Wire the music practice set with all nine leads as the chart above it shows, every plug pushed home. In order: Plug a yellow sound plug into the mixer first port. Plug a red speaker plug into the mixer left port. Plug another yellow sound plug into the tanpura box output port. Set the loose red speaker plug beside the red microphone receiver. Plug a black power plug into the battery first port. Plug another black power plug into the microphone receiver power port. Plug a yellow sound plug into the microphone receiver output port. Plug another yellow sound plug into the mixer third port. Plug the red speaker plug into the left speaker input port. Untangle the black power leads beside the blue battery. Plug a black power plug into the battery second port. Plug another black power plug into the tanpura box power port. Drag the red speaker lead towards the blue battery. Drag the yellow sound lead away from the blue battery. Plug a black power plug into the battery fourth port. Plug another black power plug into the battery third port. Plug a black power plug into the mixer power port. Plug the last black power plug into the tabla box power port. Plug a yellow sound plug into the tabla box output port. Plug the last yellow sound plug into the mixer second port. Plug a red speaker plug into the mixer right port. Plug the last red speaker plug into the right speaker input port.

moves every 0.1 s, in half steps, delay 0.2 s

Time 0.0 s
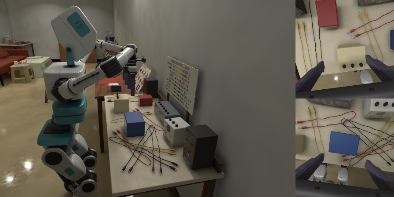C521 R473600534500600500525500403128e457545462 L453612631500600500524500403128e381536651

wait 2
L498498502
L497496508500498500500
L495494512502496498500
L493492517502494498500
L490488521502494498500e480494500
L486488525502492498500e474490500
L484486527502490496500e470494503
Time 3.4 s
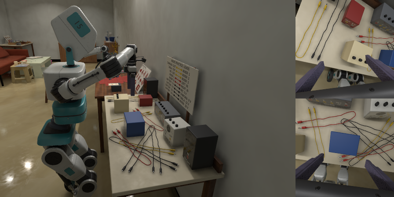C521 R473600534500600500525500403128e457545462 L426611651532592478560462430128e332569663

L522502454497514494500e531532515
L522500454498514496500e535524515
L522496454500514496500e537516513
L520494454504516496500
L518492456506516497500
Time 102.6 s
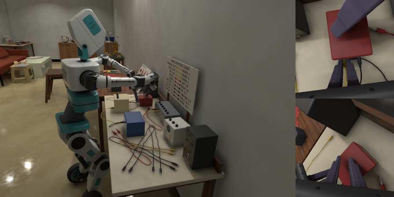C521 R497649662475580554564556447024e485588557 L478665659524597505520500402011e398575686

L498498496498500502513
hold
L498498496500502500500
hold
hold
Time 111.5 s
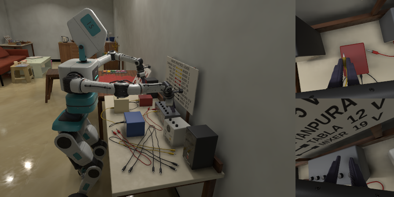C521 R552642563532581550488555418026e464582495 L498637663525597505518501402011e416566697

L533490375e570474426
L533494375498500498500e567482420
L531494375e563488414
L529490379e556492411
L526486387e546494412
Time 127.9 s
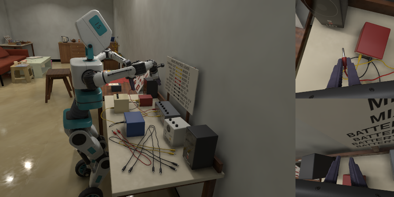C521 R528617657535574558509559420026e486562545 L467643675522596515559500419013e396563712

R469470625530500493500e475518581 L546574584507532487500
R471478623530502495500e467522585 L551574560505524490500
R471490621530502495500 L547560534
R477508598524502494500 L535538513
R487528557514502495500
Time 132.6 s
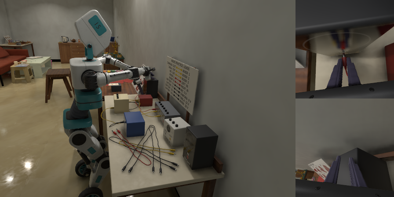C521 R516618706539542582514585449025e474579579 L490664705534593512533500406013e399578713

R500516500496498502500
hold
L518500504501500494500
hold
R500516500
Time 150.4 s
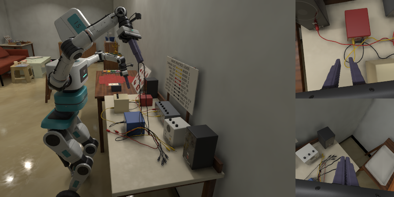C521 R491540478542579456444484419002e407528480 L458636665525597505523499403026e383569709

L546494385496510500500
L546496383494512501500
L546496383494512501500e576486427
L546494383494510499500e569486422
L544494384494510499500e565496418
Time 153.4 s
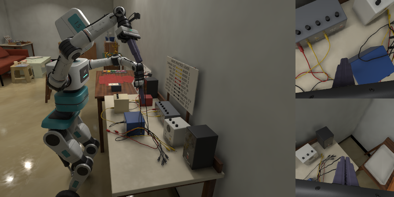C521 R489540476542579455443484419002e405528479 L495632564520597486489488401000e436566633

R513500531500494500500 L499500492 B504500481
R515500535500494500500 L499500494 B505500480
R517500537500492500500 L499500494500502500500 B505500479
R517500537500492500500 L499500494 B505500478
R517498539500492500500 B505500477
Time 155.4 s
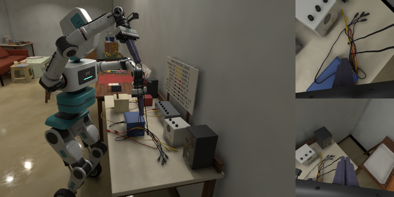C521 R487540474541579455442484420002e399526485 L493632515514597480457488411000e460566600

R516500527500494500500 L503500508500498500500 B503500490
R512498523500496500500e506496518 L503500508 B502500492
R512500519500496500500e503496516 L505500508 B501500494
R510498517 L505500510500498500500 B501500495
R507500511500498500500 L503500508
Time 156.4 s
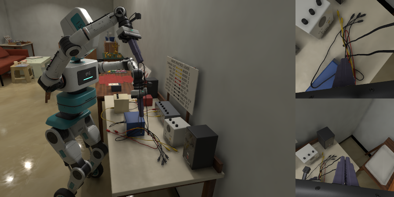C521 R490540478542579456444484419002e401526490 L493632512514597480455488412000e464566598

R500500500
hold
hold
hold
hold
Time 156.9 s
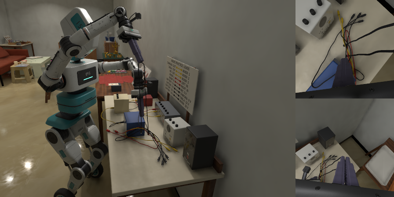C521 R491540478542579456444484418002e401526490 L493632512513597480455488412000e464566598

hold
hold
hold
hold
hold
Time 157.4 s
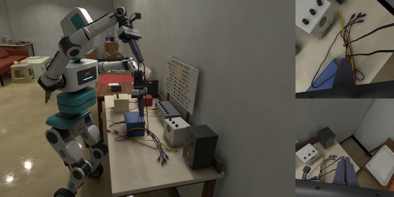C521 R491540478542579456444484418002e401526490 L493632512513597480455488412000e464566597

hold
L502502498502512498500
L504506496502528496500
L505510492503546492500
L509514491503560488500
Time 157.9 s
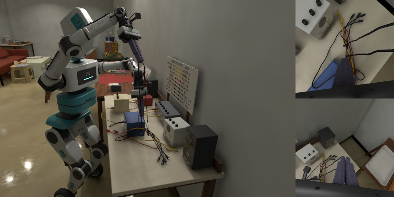C521 R491540478542579456444484418002e401526490 L493632512513597480451489413000e464566597

L509516487503570488500
L509516487501574486500e504518500
L509516487499574484500e504514504
L507514487497574486500e504518504
L507514487495570488500
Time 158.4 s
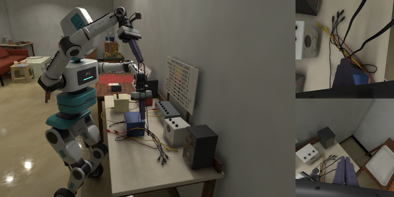C521 R491540478542579456444484418002e401526490 L495636509510596475411498454000e465571597

L507512487493562489500
L505510492495546490500
L503506494497528494500
L500502496498514498500
hold
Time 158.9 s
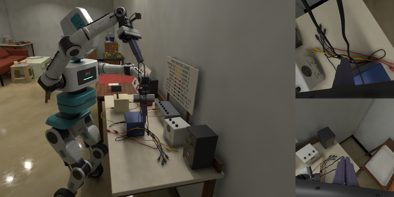C521 R491540478542579456444484418002e401526490 L497640505503594466401508514000e465577597

hold
hold
L502518496
L503534492
L501542490
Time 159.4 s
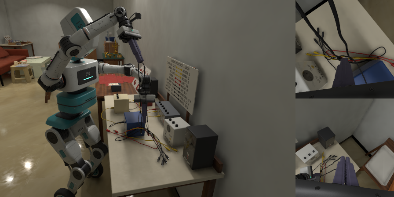C521 R491540478542579456444484418002e401526490 L497640505502594466402509518000e466577597

L501542490
L501540494
L502538498
L500538498e498512498
L500542498
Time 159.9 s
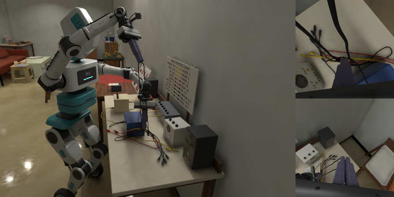C521 R491540478542579456444484418002e401526490 L498650503502594466402508518000e464584594

L500544500
L498542498
L500540500
L500540500
L500538498
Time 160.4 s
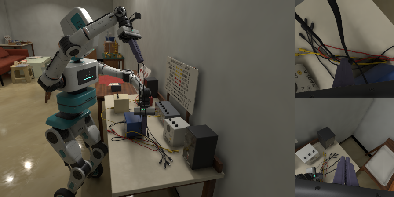C521 R491540478542579456444484418002e401526490 L498661502502594466402509518000e463589592

L500530498
L500516500
hold
hold
hold
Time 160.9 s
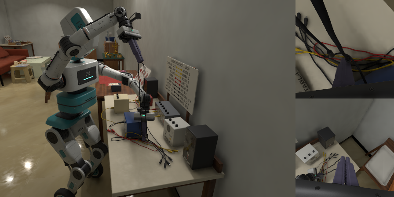C521 R491540478542579456444484418002e401526490 L498670502502594466402509518000e462594591

hold
hold
hold
hold
hold
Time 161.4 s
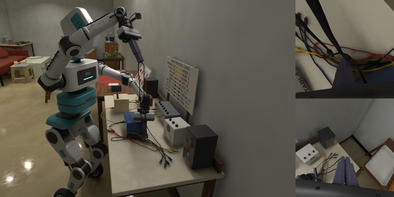C521 R491540478542579456444484418002e401526490 L498670502502594466402509518000e462594591

hold
hold
hold
R497490494496500496500
R495482486493500493500
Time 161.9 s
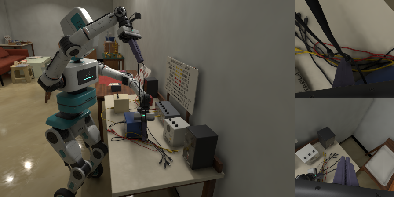C521 R491540478542579456444484418002e401526490 L498670502502594466402509518000e462594591

R492478475491500491500
R491484469491500491500
R491492465493500495500
R491496463496500496500
R488492457495500494500
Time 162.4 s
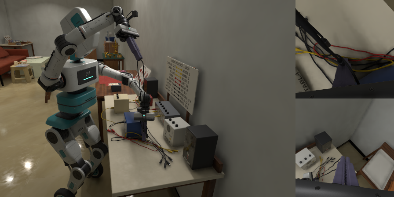C521 R489536473547574451443483420002e396524485 L498670502502594466402509518000e462594591

R488488451493500493500
R485488441491500493500e467502463
R484492435491500493500e462504461
R484498431493500495500e466510459
R484506431498500496500e472516460
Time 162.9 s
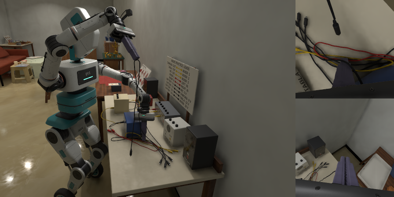C521 R485533458551567446442481421002e387525473 L498670502502594466402509518000e462594591

R486510437e477516466
R489510445
R492510455498500500500
R493510463
R493508464
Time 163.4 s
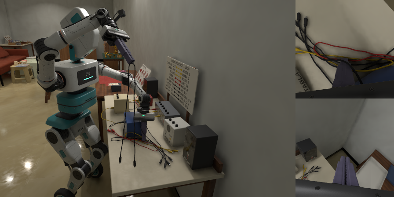C521 R482535442553565445442481421002e382528466 L498670502502594466402509518000e462594591

R493506466
R494504474
R494504482
R497502490
hold
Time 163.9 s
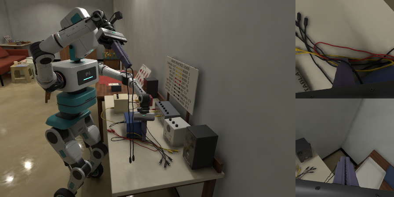C521 R480537433553564445442480421002e380531461 L498670502502594466402509517000e462594591

hold
hold
hold
hold
hold
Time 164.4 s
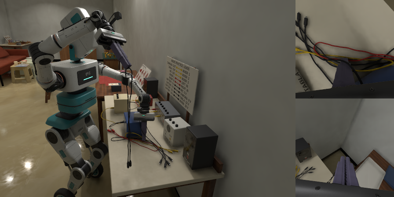C521 R480537432553564445442480421002e379532460 L498670502502594466402509517000e462594591

hold
hold
hold
hold
hold
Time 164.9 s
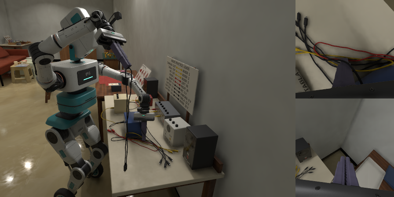C521 R480537432553564445442480421002e379532461 L498670502502594466402509518000e462594591

hold
hold
hold
hold
hold
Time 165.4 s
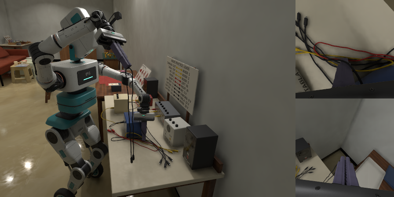C521 R480537432553564445442480421002e379532461 L498670502502594466402509518000e462594591

hold
hold
hold
hold
hold
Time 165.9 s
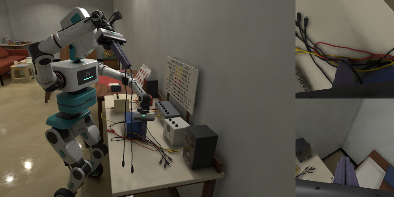C521 R480537432553564445442480421002e379532461 L498670502502594466402509518000e462594591

hold
hold
hold
hold
hold
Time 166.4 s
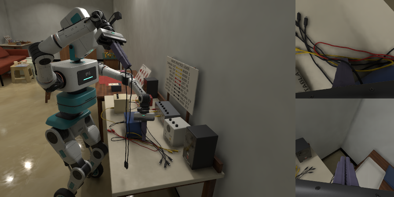C521 R480537432553564445442480421002e379532461 L498670502502594466402509517000e462594591

hold
hold
hold
hold
hold
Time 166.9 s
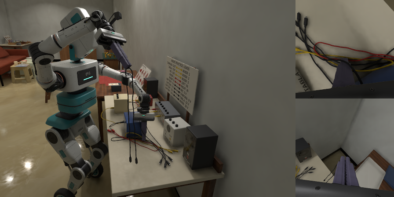C521 R480537432553564445442480421002e379532461 L498670502502594466402509517000e462594591

hold
hold
hold
hold
hold
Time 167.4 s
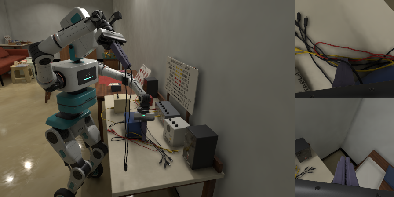C521 R480537432553564445442480421002e379532461 L498670502502594466402509518000e462594591

hold
hold
hold
hold
hold
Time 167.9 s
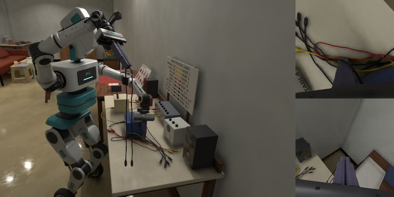C521 R480537432553564445442480421002e379532461 L498670502502594466402509518000e462594591

hold
hold
hold
hold
hold
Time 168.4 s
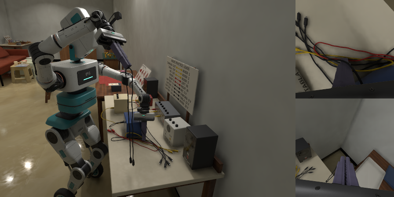C521 R480537432553564445442480421002e379532461 L498670502502594466402509517000e462594591

hold
hold
hold
hold
hold
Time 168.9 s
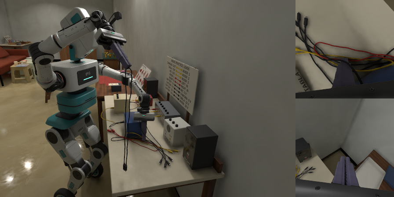C521 R480537432553564445442480421002e379532461 L498670502502594466402509518000e462594591

hold
hold
hold
hold
hold
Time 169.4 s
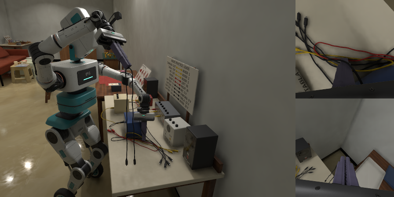C521 R480537432553564445442480421002e379532461 L498670502502594466402509517000e462594591

hold
hold
hold
hold
hold
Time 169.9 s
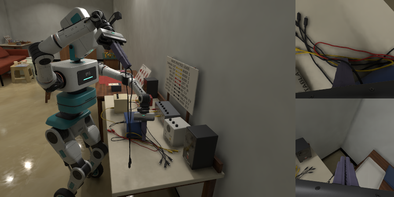C521 R480537432553564445442480421002e379532461 L498670502502594466402509518000e462594591

hold
hold
hold
hold
hold
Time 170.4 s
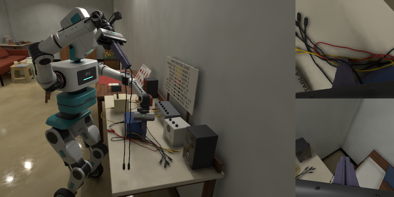C521 R480537432553564445442480421002e379532461 L498670502502594466402509518000e462594591

hold
hold
hold
hold
hold
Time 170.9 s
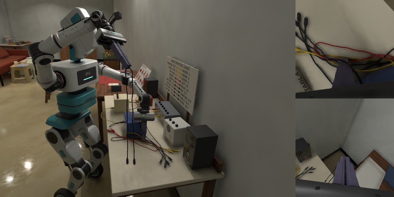C521 R480537432553564445442480421002e379532461 L498670502502594466402509517000e462594591

hold
hold
hold
hold
hold
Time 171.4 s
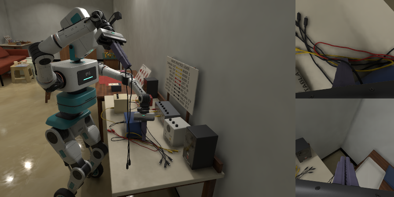C521 R480537432553564445442480421002e379532461 L498670502502594466402509518000e462594591

hold
hold
hold
hold
hold
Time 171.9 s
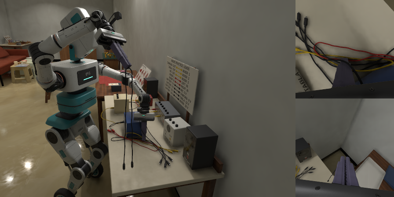C521 R480537432553564445442480421002e379532461 L498670502502594466402509518000e462594591

hold
hold
hold
hold
hold
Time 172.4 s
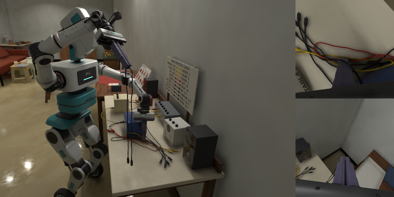C521 R480537432553564445442480421002e379532461 L498670502502594466402509518000e462594591

hold
hold
hold
hold
hold
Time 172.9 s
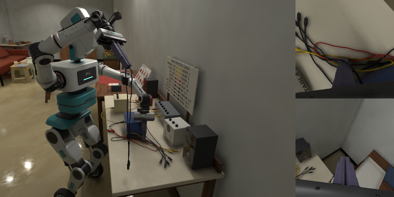C521 R480537432553564445442480421002e379532461 L498670502502594466402509518000e462594591

hold
hold
hold
hold
hold
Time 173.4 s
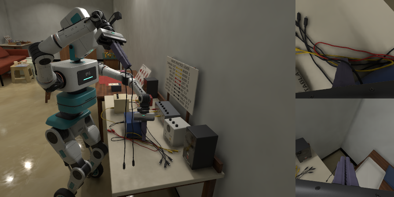C521 R480537432553564445442480421002e379532461 L498670502502594466402509518000e462594591

hold
hold
hold
hold
hold
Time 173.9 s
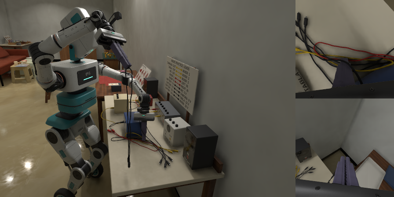C521 R480537432553564445442480421002e379532461 L498670502502594466402509518000e462594591

hold
hold
hold
hold
hold
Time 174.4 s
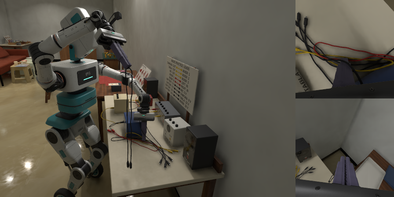C521 R480537432553564445442480421002e379532461 L498670502502594466402509518000e462594591

hold
hold
hold
hold
hold
